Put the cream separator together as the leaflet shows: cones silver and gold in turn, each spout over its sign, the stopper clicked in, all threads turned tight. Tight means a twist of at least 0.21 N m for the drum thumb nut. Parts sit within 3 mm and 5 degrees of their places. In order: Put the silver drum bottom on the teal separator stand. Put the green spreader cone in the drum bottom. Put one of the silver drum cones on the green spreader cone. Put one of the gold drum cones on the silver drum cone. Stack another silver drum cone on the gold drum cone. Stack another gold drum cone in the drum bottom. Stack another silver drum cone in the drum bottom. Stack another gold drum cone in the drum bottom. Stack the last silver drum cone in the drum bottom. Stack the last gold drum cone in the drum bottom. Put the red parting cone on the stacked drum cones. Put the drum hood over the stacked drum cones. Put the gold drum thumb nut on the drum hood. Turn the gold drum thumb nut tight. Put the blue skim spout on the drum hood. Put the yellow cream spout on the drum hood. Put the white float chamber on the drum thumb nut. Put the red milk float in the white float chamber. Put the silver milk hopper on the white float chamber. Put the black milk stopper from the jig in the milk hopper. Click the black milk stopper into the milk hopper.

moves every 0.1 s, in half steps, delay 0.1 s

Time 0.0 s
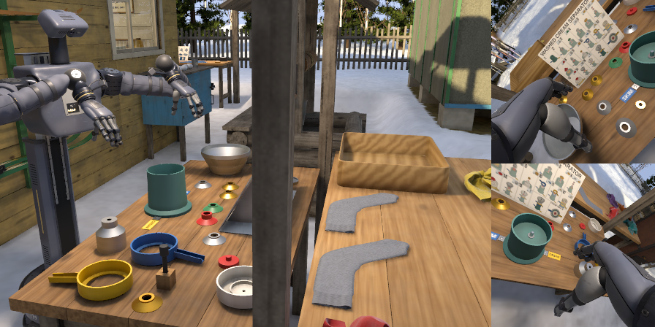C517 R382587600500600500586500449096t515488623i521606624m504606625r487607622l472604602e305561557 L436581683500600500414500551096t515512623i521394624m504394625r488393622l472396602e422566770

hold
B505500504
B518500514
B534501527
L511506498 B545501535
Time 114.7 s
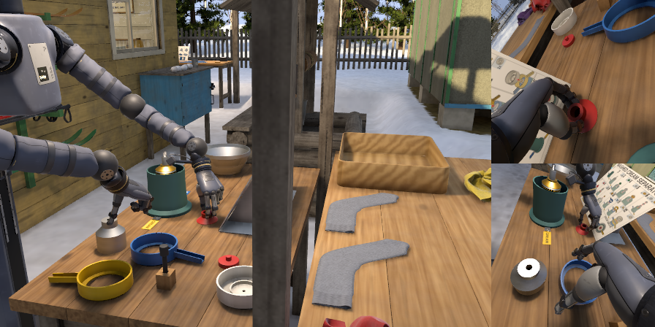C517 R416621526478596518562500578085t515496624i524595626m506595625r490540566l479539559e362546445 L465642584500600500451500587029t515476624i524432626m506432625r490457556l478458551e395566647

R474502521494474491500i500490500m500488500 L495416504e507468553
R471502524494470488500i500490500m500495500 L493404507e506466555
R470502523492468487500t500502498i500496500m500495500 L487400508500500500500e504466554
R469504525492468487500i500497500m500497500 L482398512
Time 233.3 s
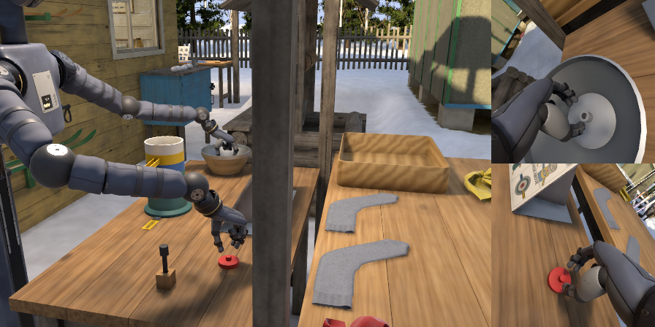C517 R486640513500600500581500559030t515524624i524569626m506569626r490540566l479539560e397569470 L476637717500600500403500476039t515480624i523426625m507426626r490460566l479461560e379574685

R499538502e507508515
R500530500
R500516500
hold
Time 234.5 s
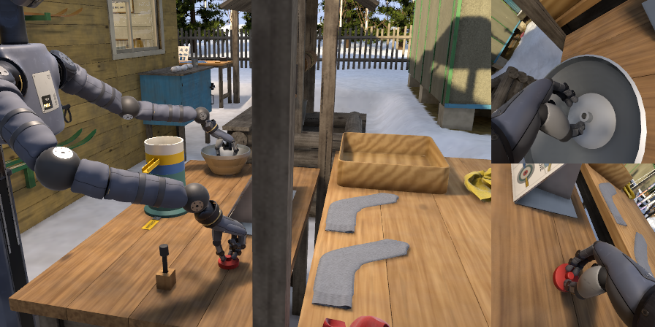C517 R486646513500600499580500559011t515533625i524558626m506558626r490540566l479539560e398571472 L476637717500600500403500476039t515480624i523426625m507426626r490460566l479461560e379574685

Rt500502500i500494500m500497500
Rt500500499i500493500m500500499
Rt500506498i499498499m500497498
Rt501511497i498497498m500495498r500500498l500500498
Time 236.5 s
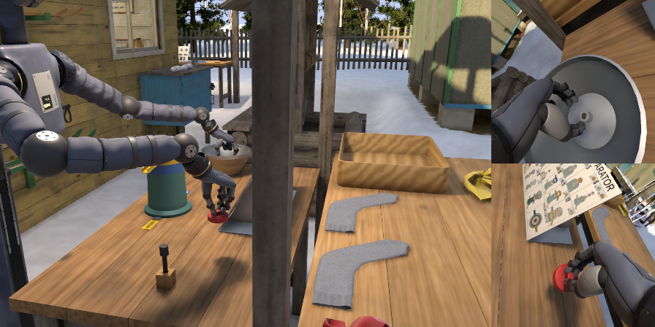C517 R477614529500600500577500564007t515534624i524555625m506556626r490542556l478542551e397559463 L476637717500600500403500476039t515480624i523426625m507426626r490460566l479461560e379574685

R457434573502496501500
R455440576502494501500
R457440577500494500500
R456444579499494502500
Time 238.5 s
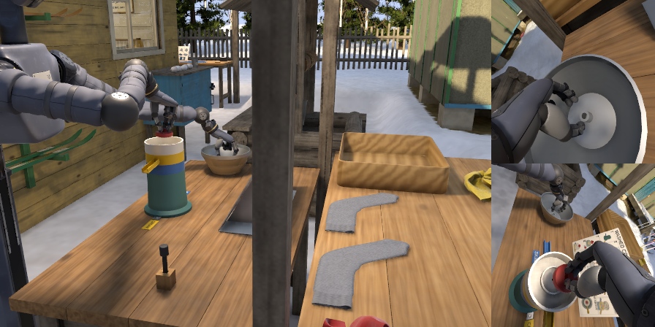C517 R428580611500600500566500575007t515534625i524555626m506557626r490543556l478542551e421549514 L476637717500600500403500476039t515480624i523426625m507426626r490460566l479461560e379574685

R498508499
R498500499
hold
R500502500t501510497 L500504500
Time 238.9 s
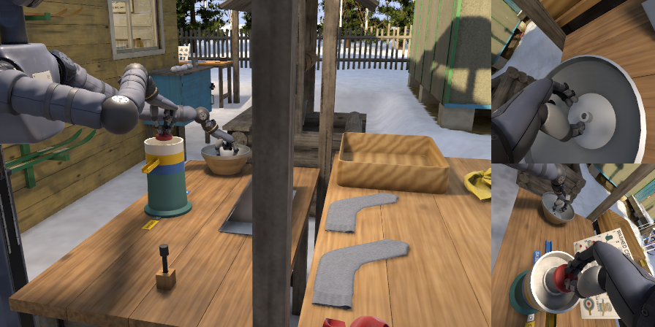C517 R428581611500600500566500575007t515534625i524555626m506557626r490543556l478542551e420550514 L476637717500600500403500476039t515480624i523426625m507426626r490460566l479461560e379574685

R498514499m500494497 L500520500
R497526501t501511496 L499538497
R496528502i499496498 L498544499
R496522502t500510497 L500540500
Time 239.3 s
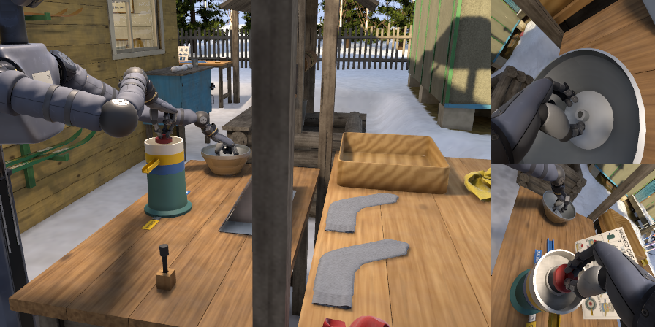C517 R427586612500600500566500575007t515534624i524556625m507557626r490543556l478542551e420553514 L476645716500600500403500476039t515480624i523426625m507426626r490460566l479461560e381576682

R497518501 L500522500
R498516499
R501514498 L499500502500500500500
R500512500
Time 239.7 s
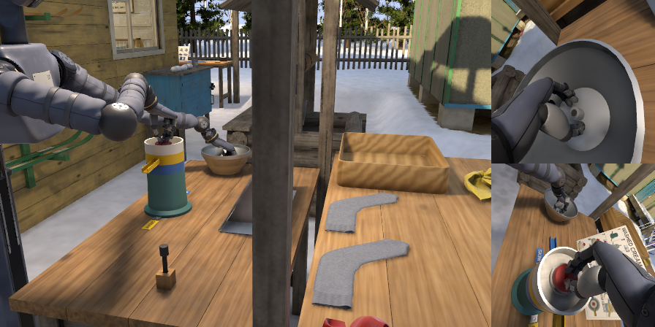C517 R427589612500600500566500575007t515534624i524556625m507557626r490543556l478542551e419555513 L476647716500600500403500476039t515480624i523426625m507426626r490460566l479461560e383576681

R500508500
hold
hold
Rt500505499i499498500m500497499 Lt500496500i500505500m500506499
Rt500501500i500499500m500499500
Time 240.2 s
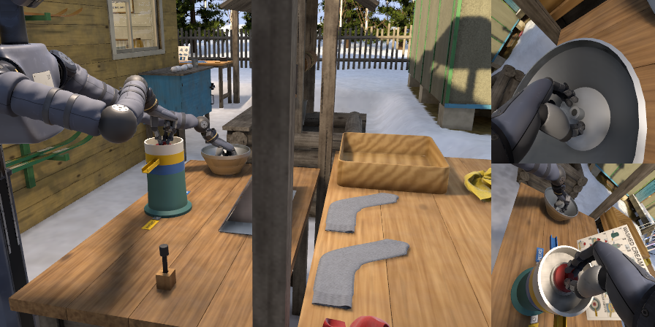C517 R427591612500600500566500575007t515534624i524556625m507557626r490543556l478542551e419555513 L476647717500600500403500476038t515480624i523426625m507426626r490460566l479461560e383576680

Rt500499500i500501500m500502500 Li500505500m500505500
Rt500497500i500503500m500503500 Lt500497500i500505500m500504500
Rt500496500i500504500m500504500 Lt500497500i500505500m500504500
Rt500493500i500509500m500509500r500499502l500499501 Li500505500m500505500
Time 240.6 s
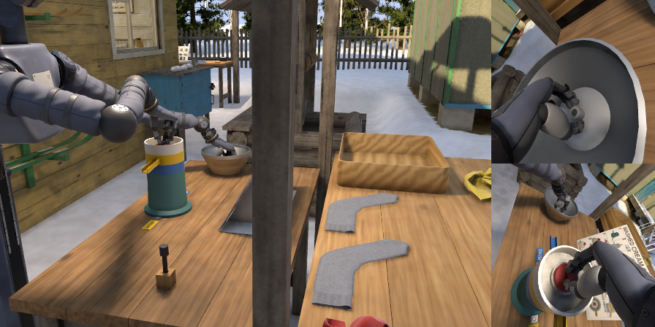C517 R427591612500600500566500575012t515531625i524558626m507559626r490543556l478542551e419555513 L476647717500600500403500476027t516475624i523433625m507433625r490460566l479461560e383576680

Rt500496500m500507500r500497503l501498505 Lt499497500i500505500m500505500
Rt500499500m500504499r500498506l500499503 Lt499497500i500505500m500505500
Rr500499504l501498505 Lt500496500i500505500m500505500
Rl500499504 Lt500501500i500501500m500505500
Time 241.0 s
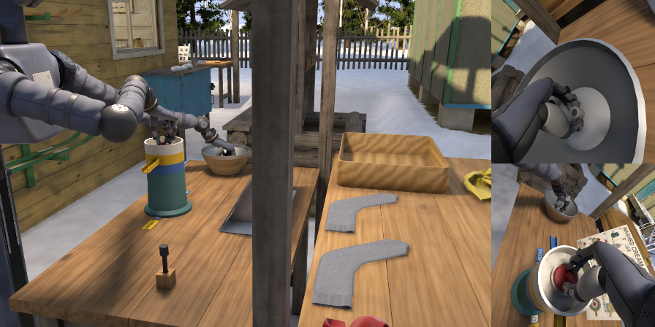C517 R427591612500600500566500575024t515527625i524566626m507566625r490540561l478540555e419555513 L476647717500600500403500476019t515473624i524439626m507439625r490460566l479461560e383576680

Rr500500502 Lt500499500i500502500m500501500
Rr500500502l500500502 Lt500493498i499504498m500502498r500500499l500500499
Rr500500502 Lt501487497i499506498m499503498r500500497l500500497
Rr500500502 Lt501488497i499505498l501500497
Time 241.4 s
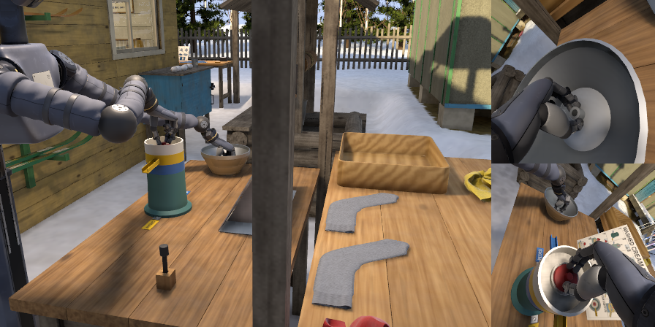C517 R427591612500600500566500575024t515528625i524566626m507566625r490540564l478539559e419555513 L476647717500600500403500476016t515472624i523440625m506441625r490460564l479461558e383576680

Rr500500502 L501498498m500504499r500500497
Rr500500502 Li499506499r500500497l501499497
Li499506498m500504498
Lr500500497l500500498
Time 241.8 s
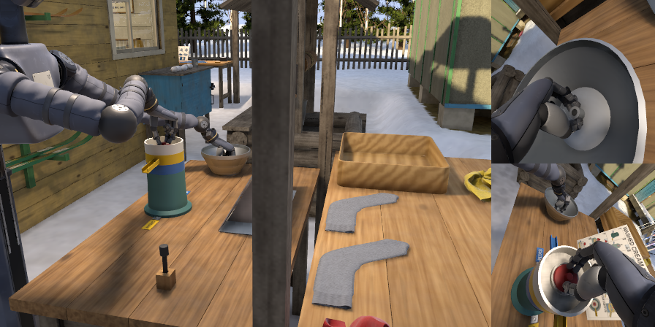C517 R427591612500600500566500575024t515528625i524566626m507566625r490540566l478539559e419555513 L476647716500600500403500476016t515472624i523440626m506441625r490460561l479460555e383576680

Lt501489497r500500497l500500498
R498488499t500494500i499506500m500506500 L498486496500502500500t501488497i499506498l500500498
R499464497 L495464489500506500500i499507498r500499497l500499498
R501452484i500505500 L488440475500512500500m500505498
R506456460500498500500 L478424454498520499500t501487497l500499499
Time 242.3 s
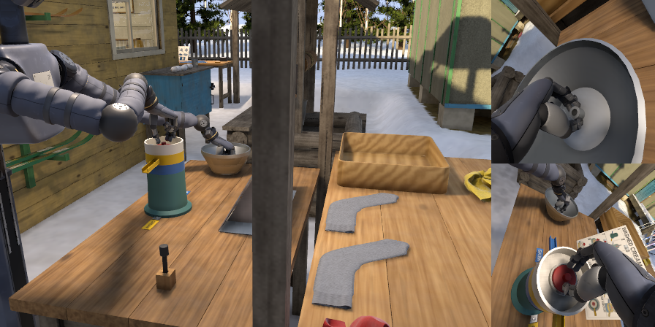C517 R428586611500600500566499576034t515523625i523571626m507571625r490540566l478539559e420552513 L475642715500600500402500479016t515471624i524440625m506441625r490460558l479460552e377576685

R510474429500496500500e497482430 L469420435498526499500t502486497i499508498r500499499l500499499
R515494404500496500500 L466420426500528500500i499508497e443484544
R519510392499496502500 L466424423499528502500m499506497r499498499l500499499e454478539
R517518390501496503500 L466426423497528501500e463476533
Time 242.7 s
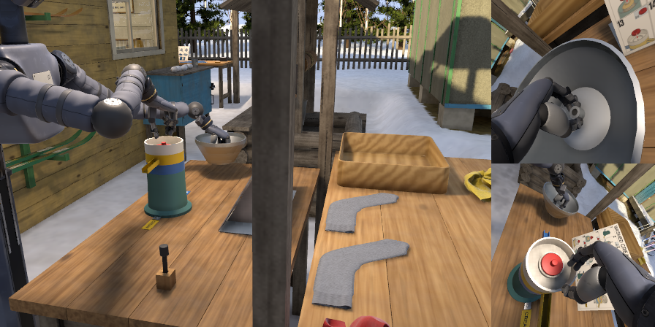C517 R430582595500600500564500577035t515522625i524572626m507572625r490540566l478539559e417551494 L469626701500600501400500498015t515471624i524440626m506441625r490459556l478459551e365574694

R516524392500496500500 L464428425497528501500
R516528395500496500500 L464428425499528502500
R516530395500496500500 L464430422499528502500
R518530393500496500500 L464428422498528499500
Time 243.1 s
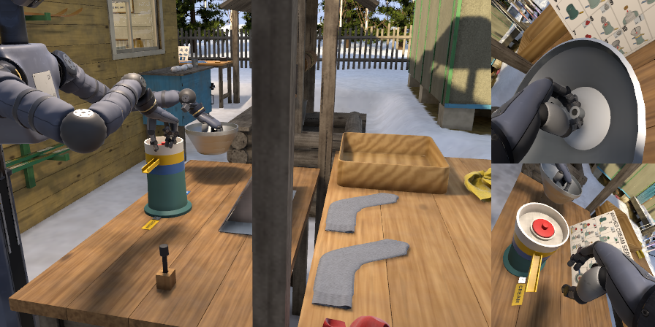C517 R434587572500600501561500579035t515522625i524572626m507572625r490540566l478539559e406553471 L461611685500600501402500518015t515471624i524440625m506442624r490457556l478458551e359569699

R516532395499496502500 L465430420498528499500
R515534396499496502500 L465432420499528502500
R515536396500496500500 L465434420499530502500
R518536396500496500500 L463434419497530501500
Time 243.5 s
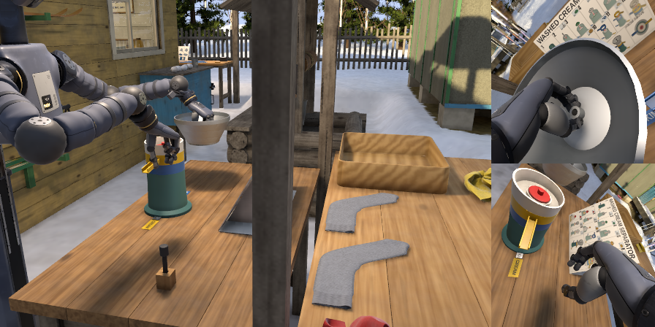C517 R438595547500600500559500581035t515522625i524572626m507572625r490540566l478539559e390552454 L453595666500600501409500541015t515471624i524440625m506442624r490457556l478458551e358565701

R518536396500496500500e436478449 L462436418497528501500m500505499
R515538396500494500500 L462438418500528500500
R515538396 L461442415500528500500
R517540398497496501500 L462444413499528502500
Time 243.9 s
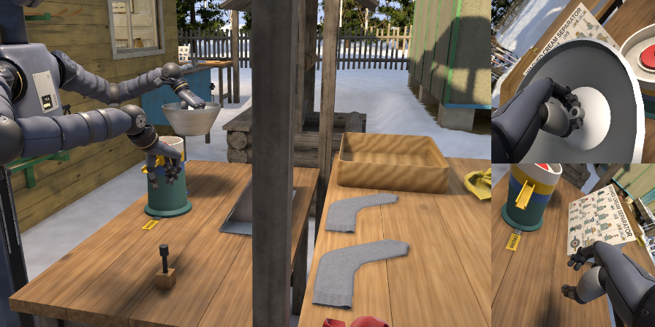C517 R442604524500600501556500583035t515522625i524572626m507572625r490540566l478539559e377548444 L444582648500600500420500559015t515471624i524440625m506442625r490457556l478458551e362563700

R517538398497496501500 L462448413499528502500
R517540398500494500500 L459452411499528502500
R516540399 L459460408498528499500
R515538404500496500500 L458472406498526499500
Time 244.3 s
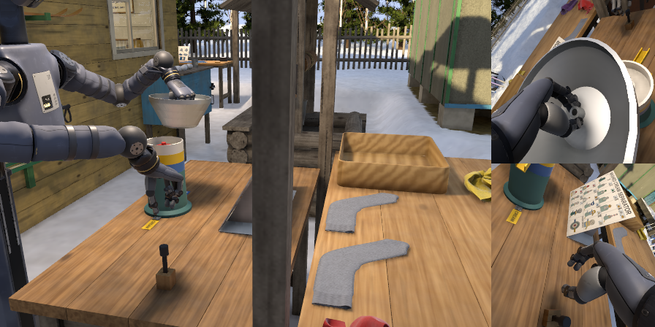C517 R445611505499600500553500585035t515522625i524572626m507572625r490540566l478539559e369547441 L437573631500600500432500573015t515471624i524440625m506442626r490457556l478458551e372564695

R512532419498496499500 L460492414499526502500
R510526439498496499500 L467520429499524502500
R506516463 L478538451499520502500
R502506487 L488544475500514500500
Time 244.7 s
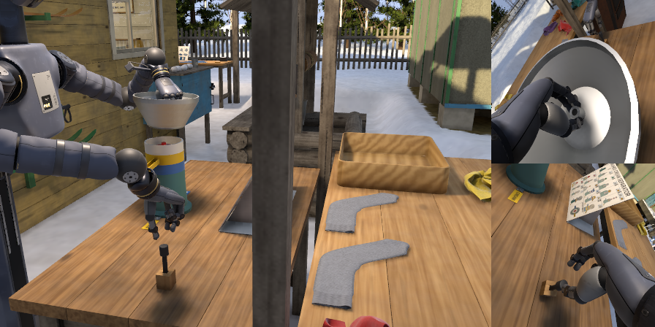C517 R448618488500600500551500586035t515522625i524572626m507572625r490540566l478539559e367548440 L429575613500600500448500585015t515471624i524440625m506442626r490457556l478458551e379568689

L496534492498510499500
hold
hold
hold
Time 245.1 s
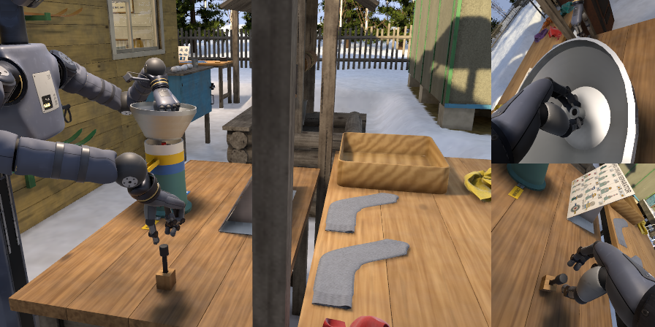C517 R448618488500600500551500586035t515522625i524572626m507572625r490540566l478539559e367548440 L428580612500600499452501588015t515471624i524440625m506442626r490457556l478458551e377570689

hold
R498520499 L499502502502500497500t501484495i498510497m500506497
R497542501 L497506501503500495500
R497548501 L497506501505500493500
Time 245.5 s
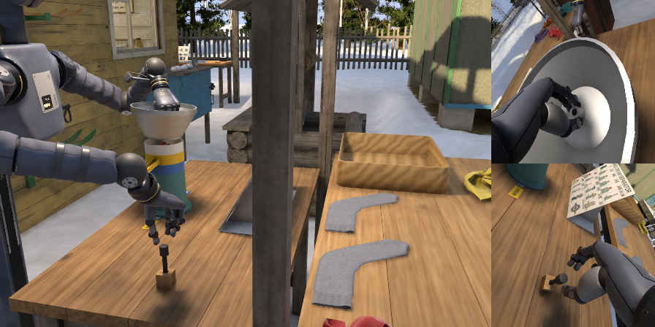C517 R448621488500600500551501586035t515522625i524572626m507572625r490540566l478539559e368550441 L428580612502600500452500588015t515471624i524440625m506442625r490457556l478458551e376571689

R498540499 L500506500505500493500
R498524499 L500508500
L497510501
L499510502
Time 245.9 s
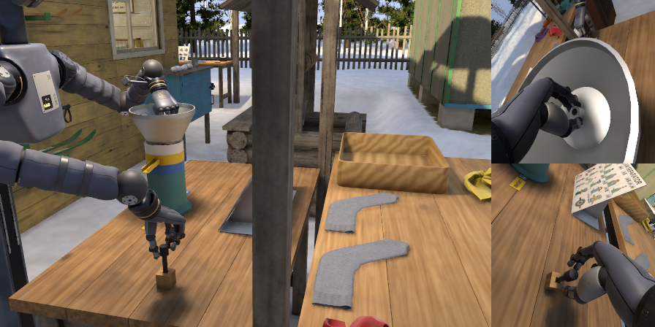C517 R448628488500600500551500586035t515522625i524572626m507572625r490540566l478539559e368552442 L428583612505600503452500588015t515470624i524440626m506442625r490457556l478458551e375571690

Rt500506500i500495500m500496500 L500510500
Rt500507500i500494500m500495500 L500508500
Rt500507500i500494500 L498506499
Rt500506500i500494500m500495500
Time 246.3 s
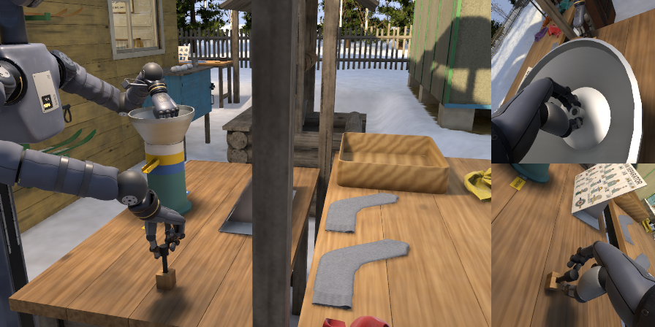C517 R448628488500600500551500586026t515527625i524567626m507568625r490540566l478539559e368552441 L428584612505600503452500588015t515470624i524440626m506442625r490457556l478458551e374572690

Rt500505500i500494500m500495500 L500504500
Rt500504500i500494500m500495500
Rt500500499i500494500m500495500
Rt500505498i499497499m500499499
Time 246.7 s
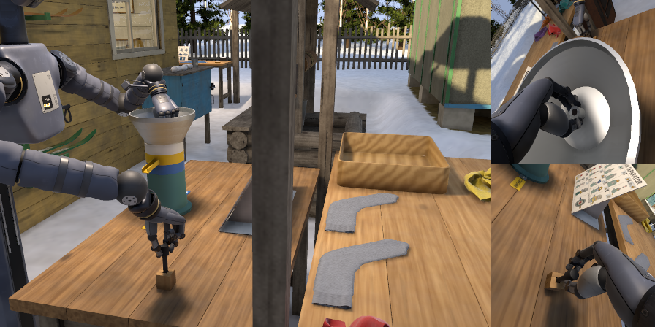C517 R448628488500600500551500586017t515530625i524561626m507563626r490540566l478539559e368552441 L428585612505600503452500588015t514470624i524440626m506442625r490457556l478458551e374572690

Rt501512496i499496498m499497498r500500498l501500499 Lt503484495i497511496m500506497
Rt502519494i498494497m499495497r500500497l501500497
R500500500t502519494i498492497m499493497 L498498499
Rt502517495r500500497 L498498496
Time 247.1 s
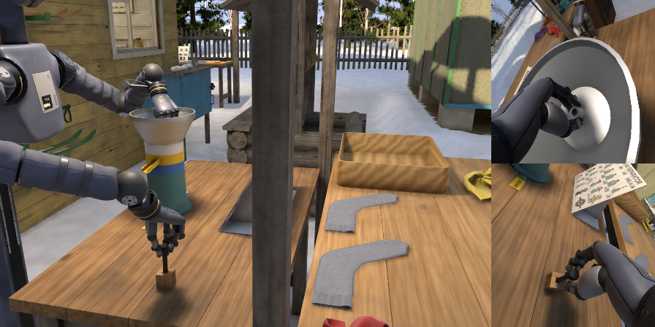C517 R448628488500600500551500586014t515533624i524561625m506563625r490540563l479539557e368552441 L428585612505600503452500588015t515471624i523440625m506442625r490457556l478458551e374572690

Rt502516495r500500497l500500498 L498498496
Ri499491497l500500498
Rr500500497l500501498
hold
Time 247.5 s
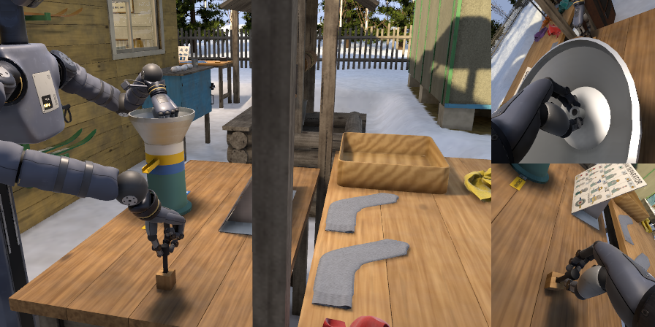C517 R448628488500600500551500586014t515533624i524561625m506563625r490540559l479540554e368552442 L428585611505600503452500588015t515471624i523440626m506442625r490457556l478458551e375572690

Rr500501497l500501498 L500500500t501487496i499508497m500504498
Lt500496499i500503499m500501499
Lt500501500i500499500m500499500
Rr499501499l500501498 Lt500502500i500498500m500498500
Lt500503500i499497500m500497500
Lt500504500i499496500m500496500
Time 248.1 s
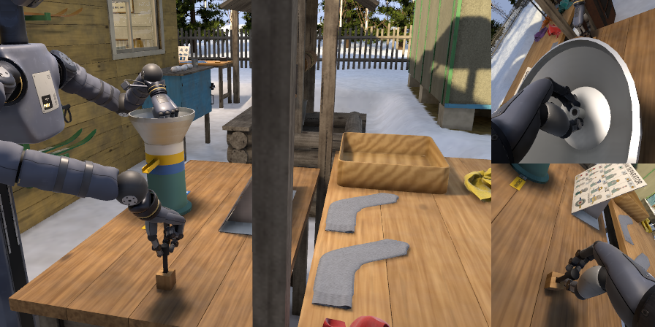C517 R448628488500600500551500586014t515533624i524561625m506563625r490541557l478541552e368552442 L428585611505600503452500588019t515473624i523438626m506440625r490457556l478458551e375572690

Rt501515495r500501499 Lt500507500i500491500m500489500r500500503l501502504
Lt500503500r500501504l500501503
Lr500502507l501502506
Lr500501504l500501503
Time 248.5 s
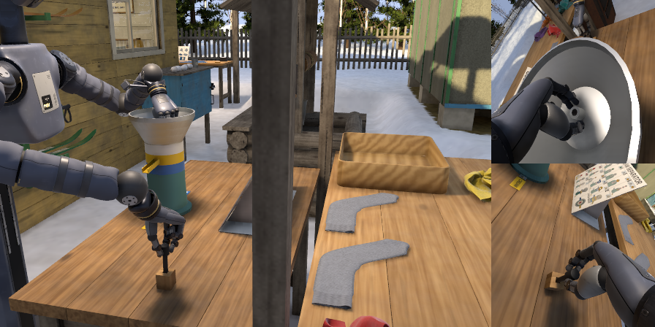C517 R448628488500600500551500586014t514533624i524561625m506563625r490542556l478542551e368552442 L428585611505600503452500588034t515478624i523429626m506429625r490459560l478460555e375572690

Lr500499503l500500503
Lr500500502l500500502
Lr500500502
hold
Lr500500501l501500501
R500496500 L500496500r500501501
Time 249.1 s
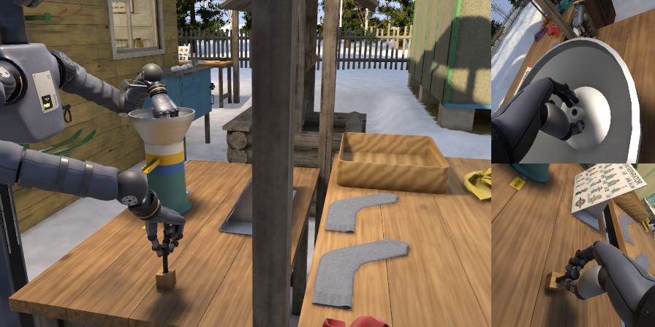C517 R448628488500600500551500586014t514533624i524561625m506563625r490542556l478542551e368552442 L428585611505600503452500588034t515478624i523428626m506429625r490459565l478461558e375572690

R500474500e501482496 L500476500
R500446500 L499450502r500501501
R499420504 L497424501
R498408513 L498410499
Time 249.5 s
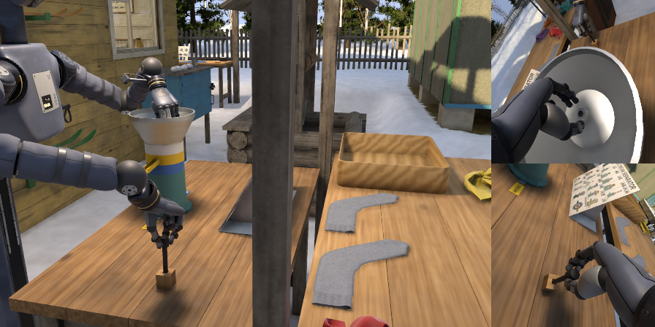C517 R448618488500600500551500586014t514533624i524561625m506563625r490542556l478542551e367547440 L428575611505600503452500587034t515478624i523428626m506429625r490460566l479460559e379568689

R495406533 L500412500
R491410552 L502424504
R489414565 L514444522
R489416573 L528462541
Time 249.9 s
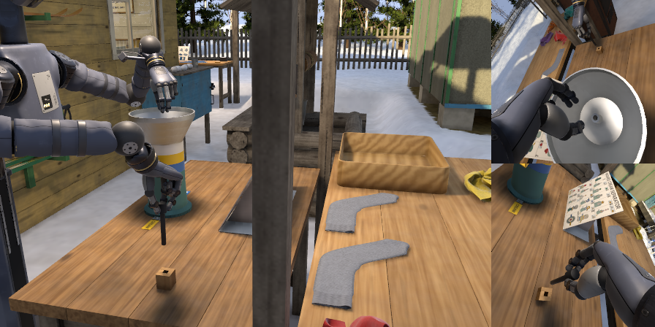C517 R446598498500600500551500586014t514533624i524561625m506563625r490542556l478542551e367542439 L429559613505600503452500588034t515478624i523428626m506429625r490460566l479460559e387560687

R488422577 L543478564
R490424578 L555488579
R489426580e540490516 L560496585
R488428581e547488520 L559502584
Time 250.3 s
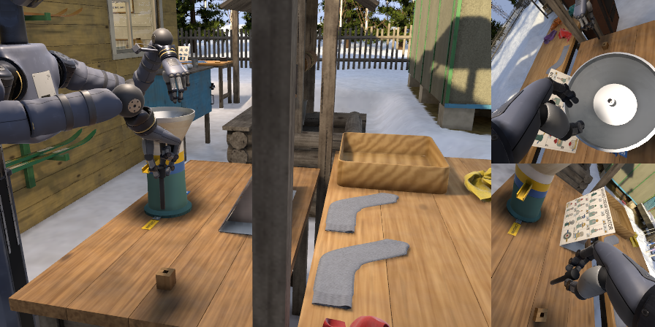C517 R443581515500600500551500586014t514533624i524561625m506563625r490542556l478542551e374541442 L440556629505600502452500588034t515478624i523428626m506429625r490460566l479460559e384557691

R488430581e550488522 L557506580
R488430581 L553508575
R487432583 L541506560
R487434583 L528504541
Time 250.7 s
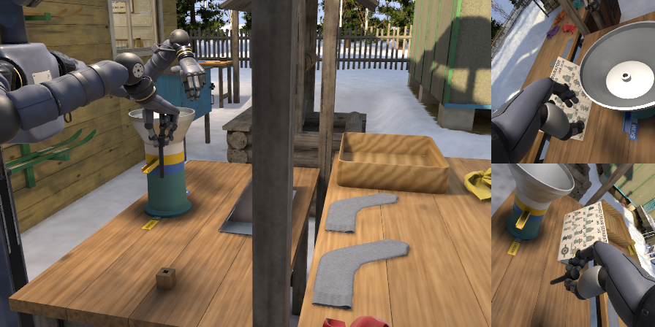C517 R440565535500600499551501586014t514533624i524561625m506563625r490542556l478542551e386538448 L452557646504600502452500588034t515478624i523428626m506429625r490460566l479460559e383556692

R485434585503500499500 L514502519
R484436586
R486438587e566462560
R488438589
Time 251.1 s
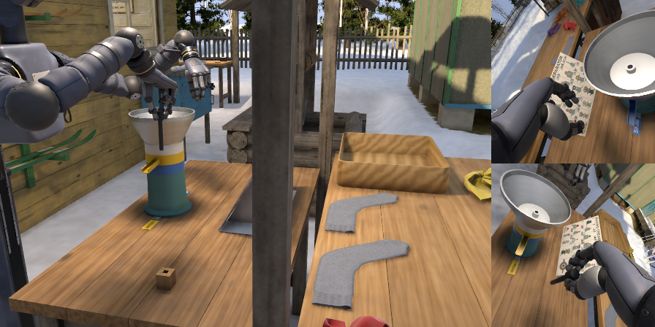C517 R438552551500600501551500586014t514533624i524561625m506563625r490542556l478542551e400532460 L453557647505600503452500588034t515478624i523428626m506429625r490460566l479460559e383555692

R487440590
R487442590
R485444589
R484446591 L500498500
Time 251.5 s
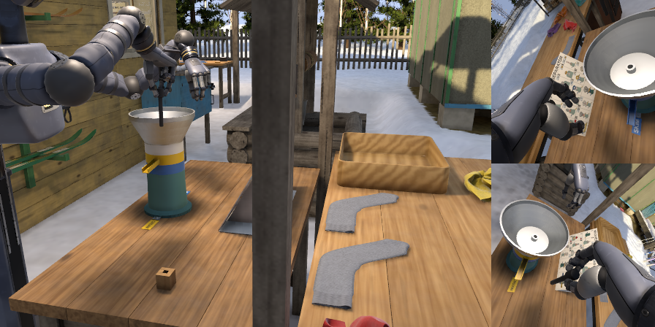C517 R434538573500600500551500586014t514533624i524561625m505563625r490542556l478542551e412523476 L453557647505600503452500588034t515478624i523428626m506429625r490460566l479460559e383555692

R484450594
R484456598e526446593
R484462601i498490497m501492497r500501499
R484470601
